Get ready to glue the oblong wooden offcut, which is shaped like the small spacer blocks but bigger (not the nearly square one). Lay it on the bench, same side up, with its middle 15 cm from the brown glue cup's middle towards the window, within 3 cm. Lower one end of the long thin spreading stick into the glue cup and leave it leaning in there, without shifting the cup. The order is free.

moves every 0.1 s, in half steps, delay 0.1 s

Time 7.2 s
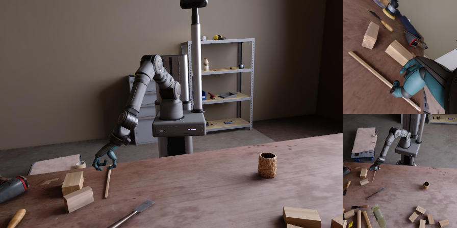C515 R428613466502600491402500483012t514522590i514557592m506537562e476514532

hold
hold
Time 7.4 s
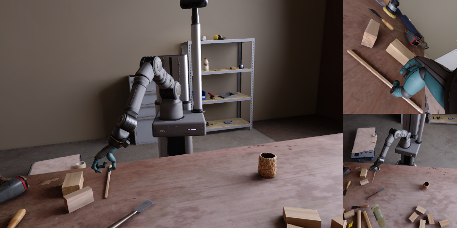C515 R428613466502600491401500483012t514522590i514557592m506537562e476515532

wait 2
R501502499
R504506499
R504510499
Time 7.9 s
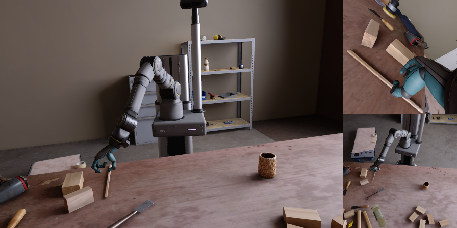C515 R428614466502600491401500483012t514522590i514557592m506537562e476515531

R504512499
R506512497
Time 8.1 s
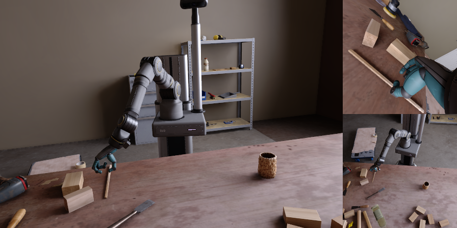C515 R428614466502600491401500483012t514522590i514557592m506537562e476516531

R507512499
R507512499
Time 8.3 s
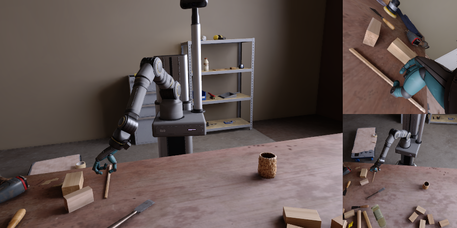C515 R429616466502600491401500483012t514522590i514557592m506537562e476516530

R507512499
R506512497
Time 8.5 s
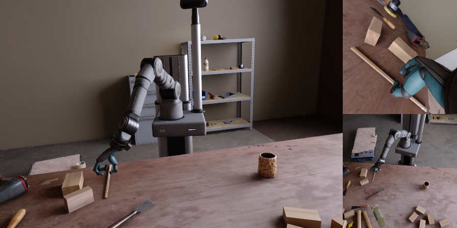C515 R429617466502600491401500483012t514522590i514557592m506537562e477517530

R506512497
R504514499
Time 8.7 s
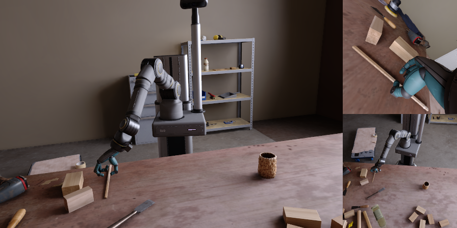C515 R430618466502600491401500483012t514522590i514557592m506537562e477518529

R503514500
R500514500
